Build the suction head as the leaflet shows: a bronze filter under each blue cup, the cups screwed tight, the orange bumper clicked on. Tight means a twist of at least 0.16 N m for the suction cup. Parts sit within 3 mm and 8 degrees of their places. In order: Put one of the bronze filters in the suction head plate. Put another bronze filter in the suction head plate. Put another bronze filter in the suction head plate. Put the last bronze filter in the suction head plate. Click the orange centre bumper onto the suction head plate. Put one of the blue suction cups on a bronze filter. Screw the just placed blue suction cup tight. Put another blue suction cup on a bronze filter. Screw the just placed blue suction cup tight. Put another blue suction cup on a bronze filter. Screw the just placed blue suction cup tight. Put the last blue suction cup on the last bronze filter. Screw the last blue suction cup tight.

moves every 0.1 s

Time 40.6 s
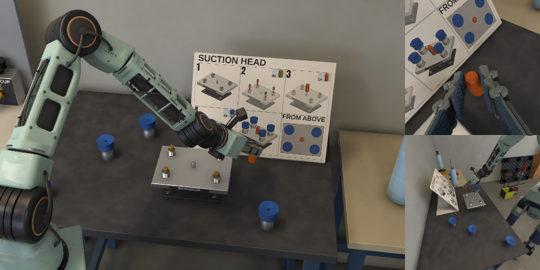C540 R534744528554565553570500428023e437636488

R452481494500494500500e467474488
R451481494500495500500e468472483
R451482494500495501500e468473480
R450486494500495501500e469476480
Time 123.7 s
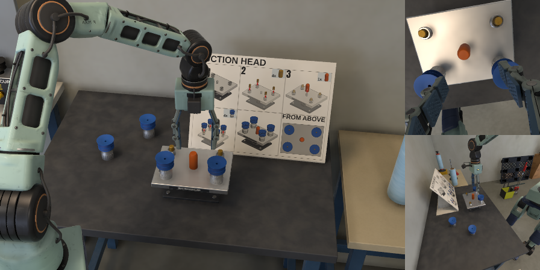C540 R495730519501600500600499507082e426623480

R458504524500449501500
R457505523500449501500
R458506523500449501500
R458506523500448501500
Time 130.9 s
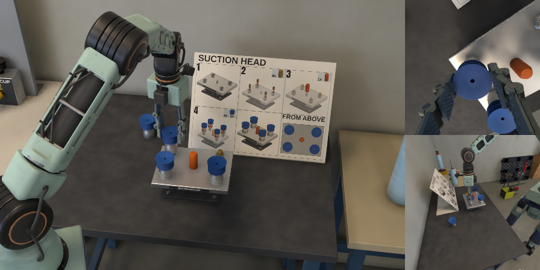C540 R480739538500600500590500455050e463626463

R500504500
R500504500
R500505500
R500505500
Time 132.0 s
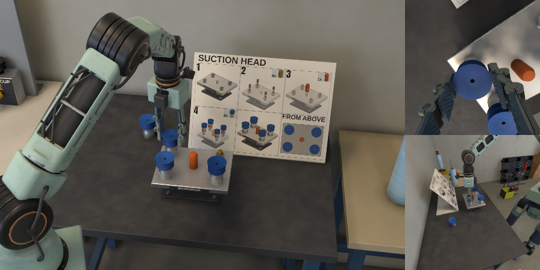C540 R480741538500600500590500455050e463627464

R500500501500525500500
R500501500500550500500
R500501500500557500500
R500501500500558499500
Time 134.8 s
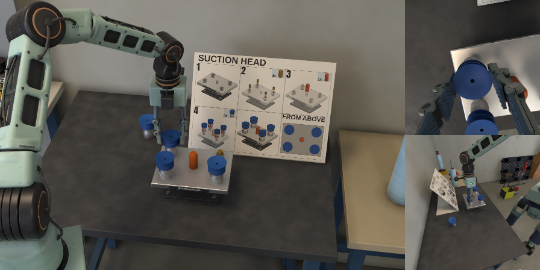C540 R480742538500600500599500485050e418633489

R502498500500534499500
hold
R502498500500502499500
R502498500500500499500
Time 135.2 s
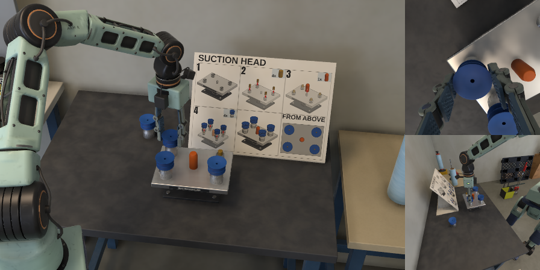C540 R480742538500600500590500456050e416635491

R500500500500499500500
hold
hold
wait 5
R500500500500500500515
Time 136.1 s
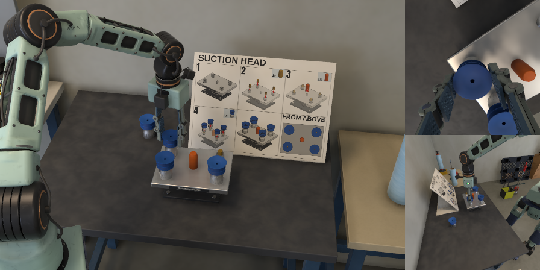C540 R480742538500600500590500456050e416635491

R500500500500500500511
hold
hold
hold
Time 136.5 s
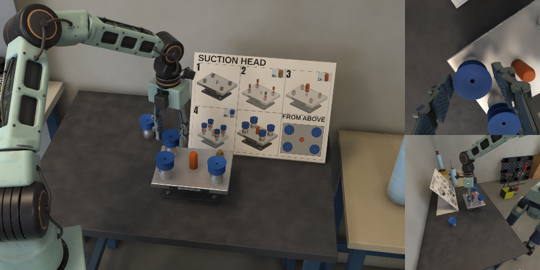C540 R480742538500600500590500456061e416635491

R500500500500485500500
R501499500500461500500
R502499499500446500500
R501499499500441500500
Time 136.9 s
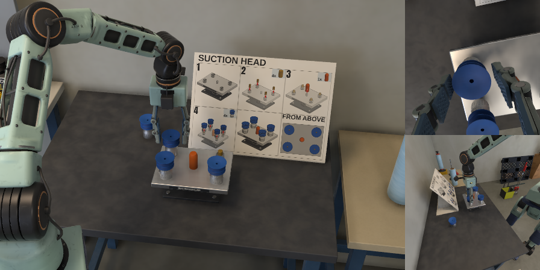C540 R480742538500600500600500504061e420632488

R500500500500441501500
R499500500499441501500
R500500501500442500500
R500500500500442501500
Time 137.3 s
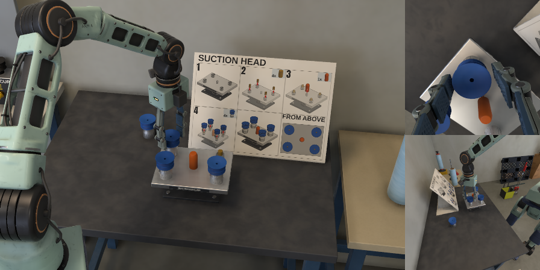C540 R480742538500600500558500581061e426627484

R500500500500442501500
R500500500500442501500
R500500500500442500500
R500500500499441500500
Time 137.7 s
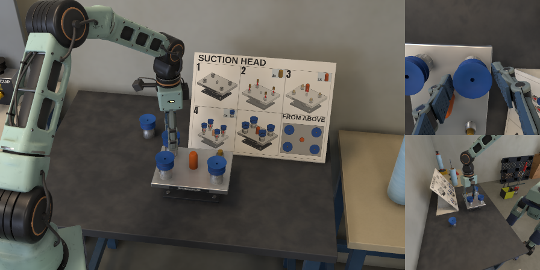C540 R480742538500600500474500596061e433625480

R499500500499441501500
R500500500500442501500
R500500500500442501500
R500500500500442501500
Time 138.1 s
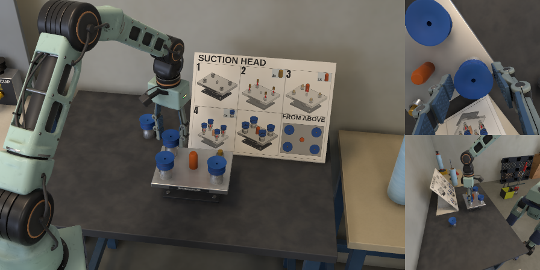C540 R480741538500600500408500539061e440623476

R500500500500442500500
R500500500500442500500
R499500500499442501500
R500501500499442501500
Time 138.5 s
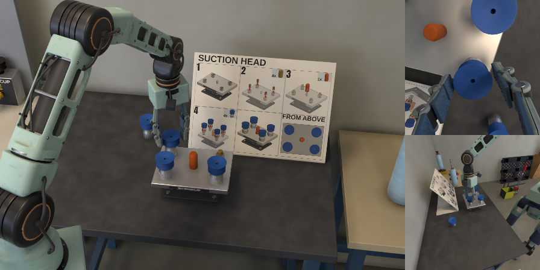C540 R480741538500600500412500453061e447623473

R500501500500441501500
R500500500500442501500
R500500500500441500500
R500500500500441500500
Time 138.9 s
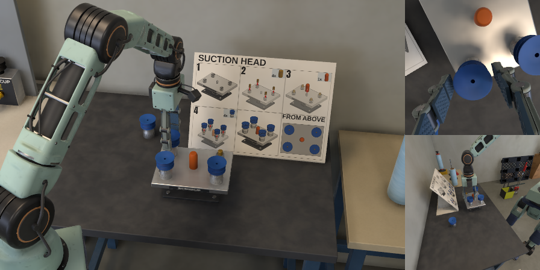C540 R480742538501600500483500401061e454624469

R499500500500442501500
R500500500500442501500
R500500500500442501500
R499501500500442501460
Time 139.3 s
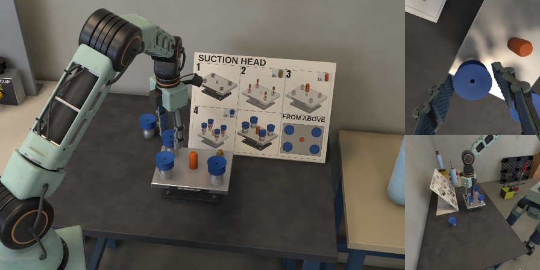C540 R480741538500600500566500425061e461626465

R500501501500458500460
R501500500500481500460
R500500500500496500460
R500500500500500500490
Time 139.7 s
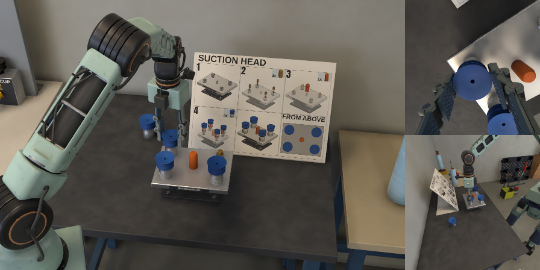C540 R480742538500600500590500456050e464627464

R500500500500516500490
R500500500500540500490
R500500500500555500500
R500500500500558499500
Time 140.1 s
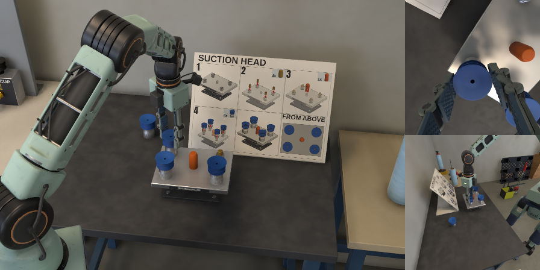C540 R480742538500600500565500424050e460626466

R500500500500558499500
R500500500500559499500
R500500500500558499500
R500500500500558499500
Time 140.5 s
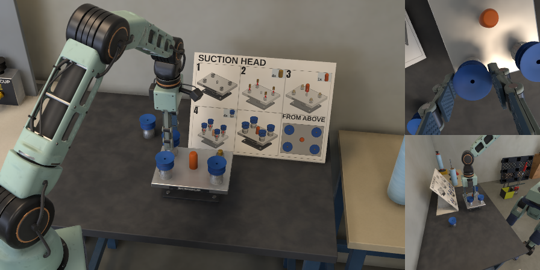C540 R480742538500600500471500404050e453624469

R500500500500559499500
R500500500500558499500
R500499500500558499500
R501499500500559499500
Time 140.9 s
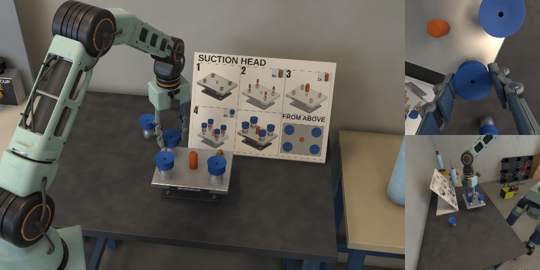C540 R480742538499600500407500463050e446623473

R501499500500559499500
R501499500500559498500
R501499500500558498500
R501499500500558498500
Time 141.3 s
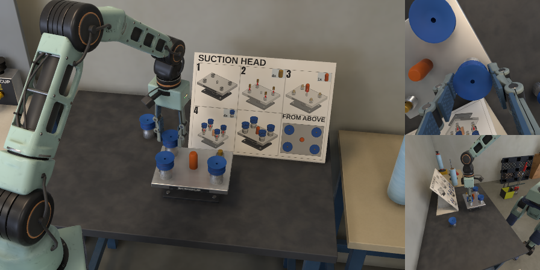C540 R480742538499600501413499550050e440624477

R501499500499558498500
R502499500499558498500
R502499500499558498500
R502499500499558498500
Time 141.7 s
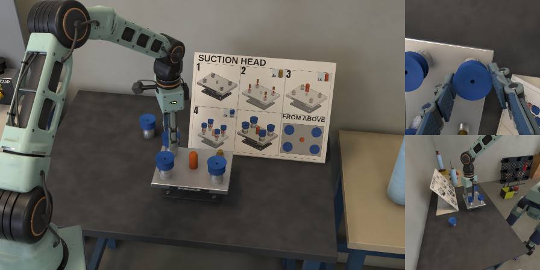C540 R480742538499600501485499599050e433625480

R502499500499558499500
R502499500499559499500
R502499499499558499500
R502498499499558499500
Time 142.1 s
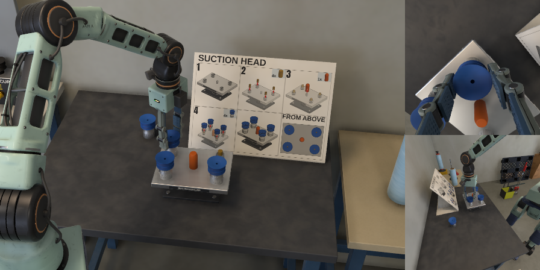C540 R480742538500600501559499581050e425628484

R502498499499558500500
R502498499499559500500
R502498499500559500500
R502498499500558499500
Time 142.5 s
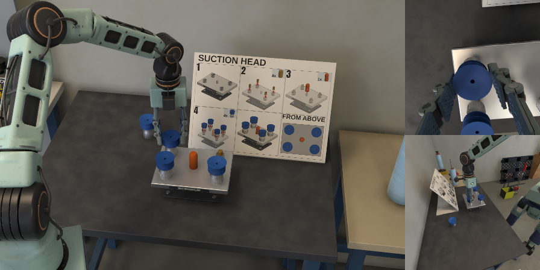C540 R480742538500600500600500504050e419632489

R502498499500543499500
R502498499500518500500
hold
hold
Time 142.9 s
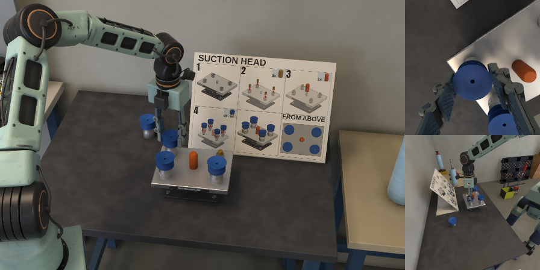C540 R480742538500600500590500455050e416635491

R502498499500500499515
R502498499500500500511
hold
R500500499499499500500
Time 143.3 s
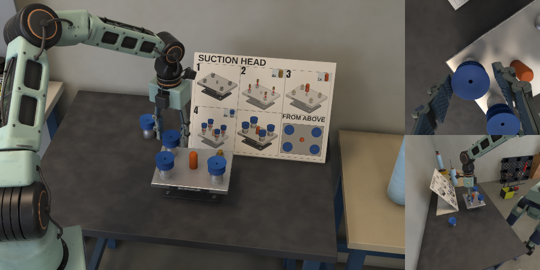C540 R481742538500600501589500455065e417634490

R498501500499494500500
R499501500500472500500
R500501500500451500500
R500500500499443500500
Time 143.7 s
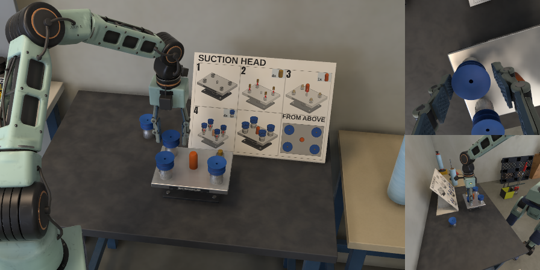C540 R480742538500600500600500494061e419632489

R500500500499442501500
R500500500500441501500
R500500500500442501500
R499500499500442500500
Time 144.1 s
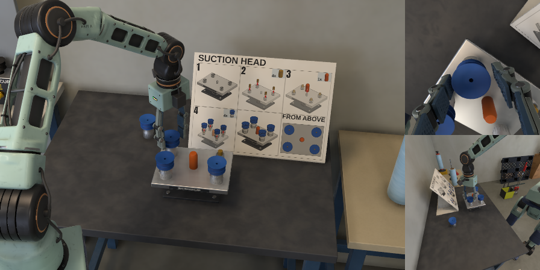C540 R480742538500600500567500574061e426628485

R500500500500442500500
R500500500499441501500
R500500500499441501500
R500500500500442501500
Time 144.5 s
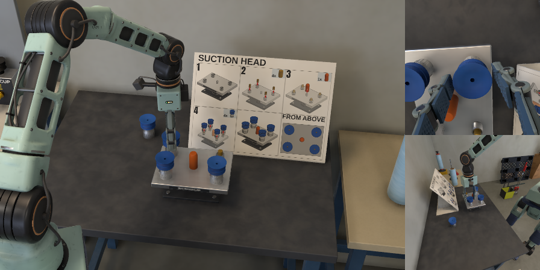C540 R480742538500600500484500599061e433625481

R500500500500442501500
R500500500500442501500
R500500500500442500500
R500500500500441500500
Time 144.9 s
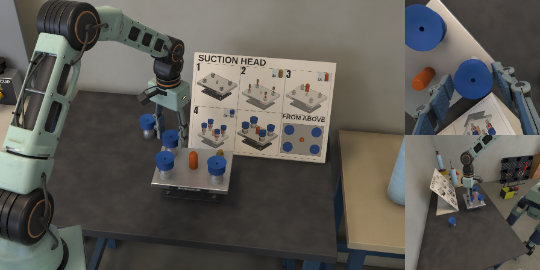C540 R480742538501600500413500550061e439624477

R499500500499441501500
R500500500499442501500
R500500500500442501500
R500500500500442500500
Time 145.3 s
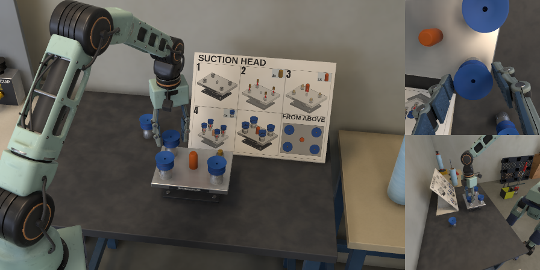C540 R480742538500600500407500463061e446623473

R500500500500441500500
R499500500500442501500
R500501500500442501500
R500501500500441501500
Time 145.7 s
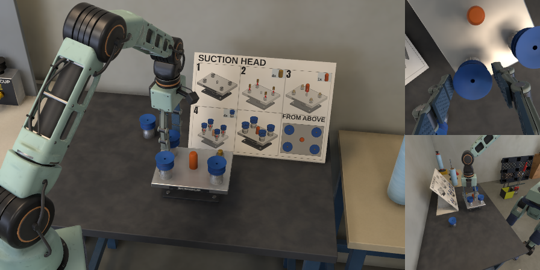C540 R480742538500600500471500404061e453624469

R500500500500441500500
R500500500500442500500
R499500500499442501500
R500500500499442501500
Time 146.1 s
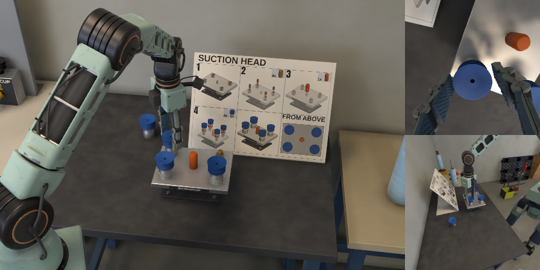C540 R480742538500600500557500418061e460626466

R500500501500447500460
R500500500501469500460
R500500500500490500460
R500501500500499501460
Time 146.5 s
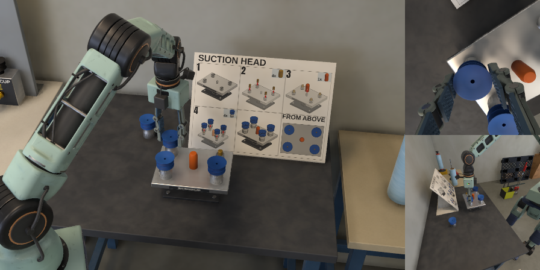C540 R480742538501600500590499456050e464627464

R500501500500500501490
R500501500500500500490
R500501500500506500490
R500501500500527500500
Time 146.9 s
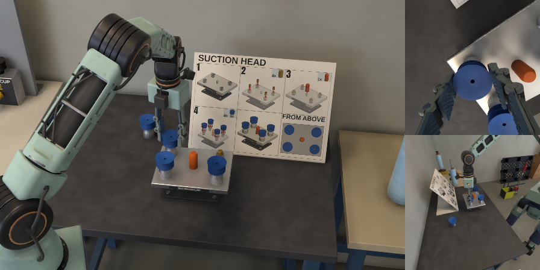C540 R480742538500600500588500453050e464627464

R500501500500548500500
R500501500500556500500
R500501500500558499500
R500501500500558499500
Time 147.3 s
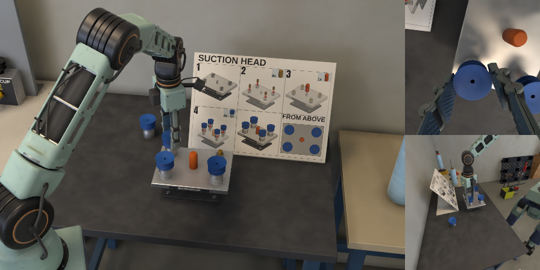C540 R480742538500600500528500404050e458625467

R500501500500557499500
R500501500500557499500
R500500500500557499500
R500500500500557499500
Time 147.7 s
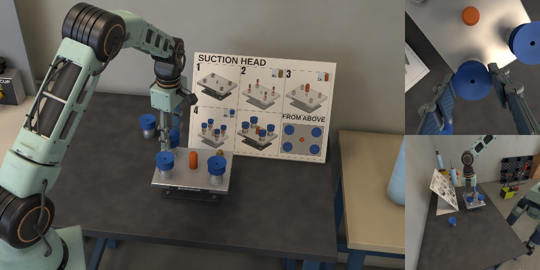C540 R480742538500600500444500417050e451624471

R500500500500557499500
R500500501500557499500
R500500501500557499500
R501500501500557498500
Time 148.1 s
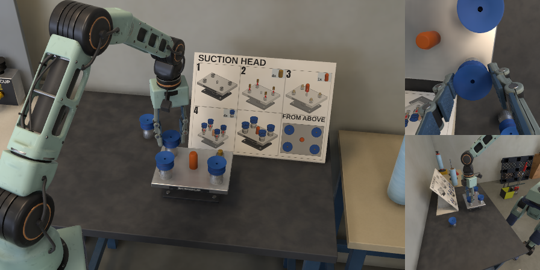C540 R480742538499600500401499490050e444624474

R501500501500557498500
R501500501500557498500
R501500500500558498500
R502500500499557498500
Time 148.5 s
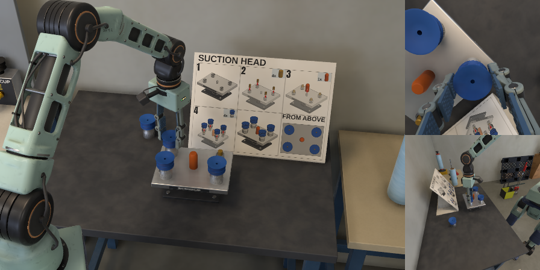C540 R480742538499600501428499570050e438624478

R502500500499557498500
R502500500499558498500
R502500500499557498500
R502500500498558499500
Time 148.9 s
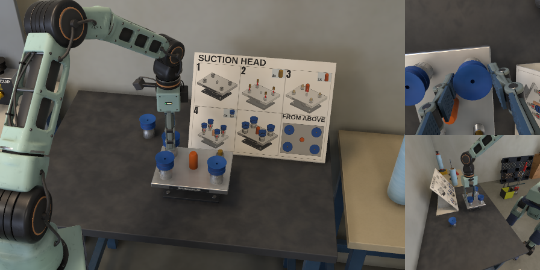C540 R480742538499600502508498600050e431626481

R502499500498557499500
R502499499499557499500
R502499499499556499500
R502499499499557500500
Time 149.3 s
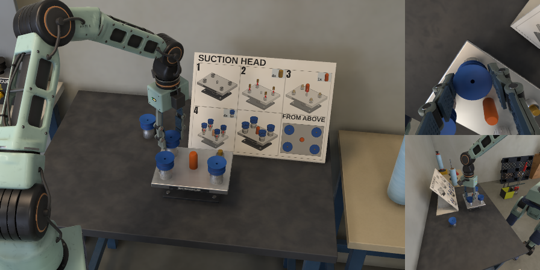C540 R480742538500600501582499557050e424629486

R502499499499555500500
R502499499499548500500
R502499499500538500500
R502499499500529500500
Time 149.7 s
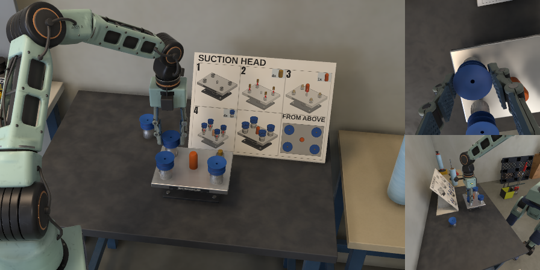C540 R480743538500600500599500489050e419633489

R502499499500523500500
R502499499500516500500
R502499499500510500500
R502499499500505500500
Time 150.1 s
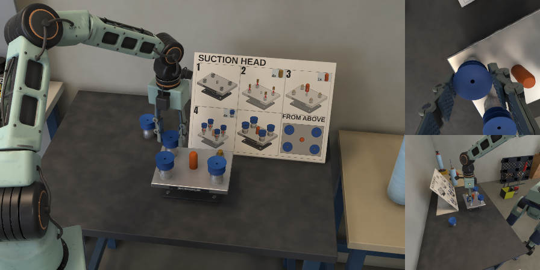C540 R480743538500600500594500465050e417634490

hold
hold
R502499499500501500514
hold
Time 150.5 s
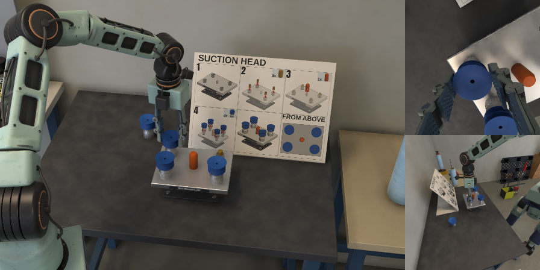C540 R480743538500600500593500462051e417634490

R501499499
hold
hold
hold
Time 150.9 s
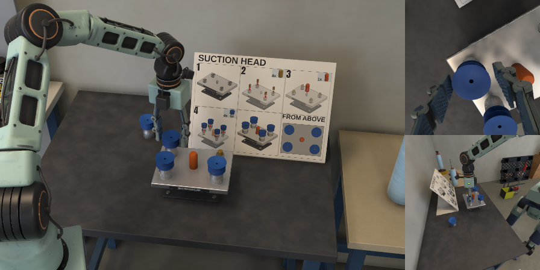C540 R480742538500600500592500462064e417634490

R500498500500499500500
R500488501500497500500
R498479503500492500506
R494479511500474500500
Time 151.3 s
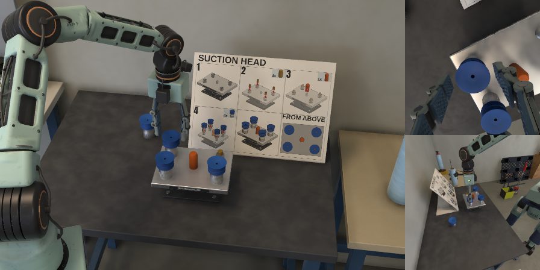C540 R480736539500600501596500473068e417632488

R490487520499454500508
R488496525499446500500
R487504527499445500503
R487508526500445501500
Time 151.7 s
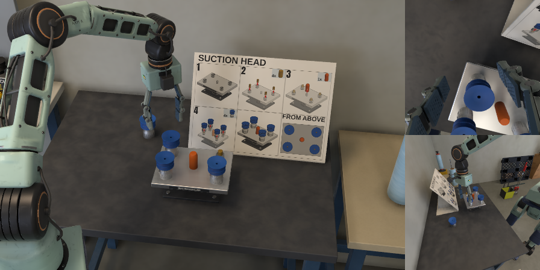C540 R474735550501600499586500552076e420632488

R487510526500444501503
R488512526500445501500
R487513525500445501503
R488513525500445501500
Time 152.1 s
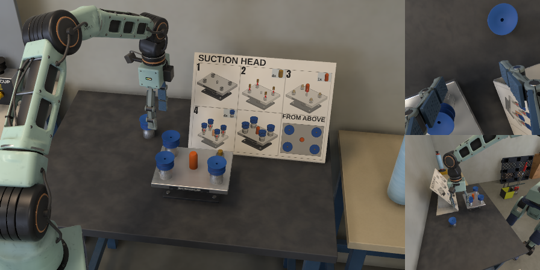C540 R469740561500600499517501599082e426637492

R488513525501445500500
R487514525501445501500
R487514525500445501500
R488514524500445500500
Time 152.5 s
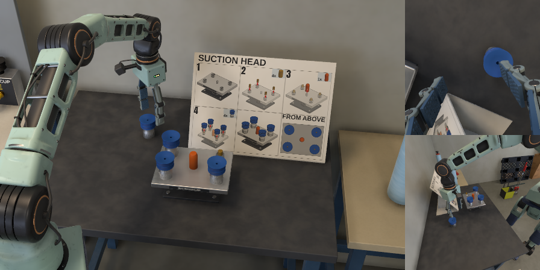C540 R463746572500600499437501578082e430646496

R488514524500446501500
R489512522500451501500
R492510518500460500500
R495506510501477500500
